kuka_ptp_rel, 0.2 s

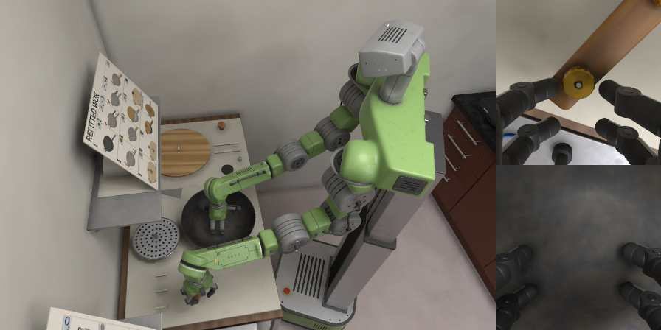R joints -40 28 33 25 32 -103 -33, 498 152 31, 1 0 -100, -25 97 0, 70, tips 19 -43 147, 18 42 147, -18 43 146, -18 -43 147. L joints 36 -7 79 24 40 -118 50, 450 470 101, 0 0 -100, -69 -72 0, 31, tips 18 24 147, 18 -24 146, -18 -23 147, -18 23 146. Torso joints 775. Base. Camera 200 825 1327, 16 -61 -78, -96 -29 2

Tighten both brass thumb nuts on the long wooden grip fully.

R: GRIP(54.9)
L: GRIP(29.1)
L: SET_thumb({thumb_x 0.1, thumb_y -2.3, thumb_z 0.0})
L: SET_index({index_x 0.0, index_y 1.7, index_z -0.1})
L: SET_middle({middle_x 0.0, middle_y 1.7, middle_z -0.1})
L: SET_ring({ring_x 0.0, ring_y -1.1, ring_z 0.0})
